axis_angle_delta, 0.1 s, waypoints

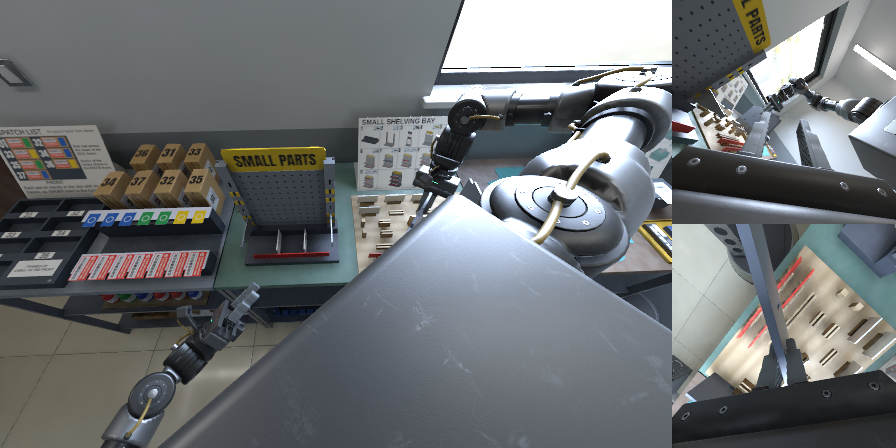R 263 -540 229, -9 23 -97, 96 26 -3, 8. L 364 -14 250, 3 -93 35, -70 23 67, 36. Base. Head -41 56. Camera 104 -47 796, 43 -37 -83, -65 -76 0

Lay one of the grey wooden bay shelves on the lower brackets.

right position: 2.8 7.7 1.7; rotation: 0.42 0.41 -0.81 11.5; gripper: 0.0
left position: -1.0 -3.4 1.2; rotation: -0.18 -0.58 -0.79 10.3
base: 0.0 0.0 0.0
head: 0.2 0.0
